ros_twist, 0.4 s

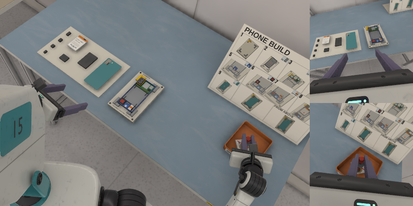R 361 -656 60, 81 -23 -54, -18 -97 13, 18. L 429 -14 152, 59 -45 -67, -61 -79 0, 100. Base. Camera -98 -254 1061, 50 -4 -86, 4 -100 8

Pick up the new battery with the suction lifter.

right_twist: {linear: {x: 0.051, y: 0.058, z: 0.066}, angular: {x: 0.03, y: 0.02, z: 0.41}}
right_gripper: {position: 0.000}
left_twist: {linear: {x: 0.000, y: 0.000, z: 0.000}, angular: {x: 0.00, y: 0.00, z: 0.00}}
left_gripper: {position: 0.100}
cmd_vel: {linear: {x: 0.000, y: 0.000}, angular: {z: 0.000}}
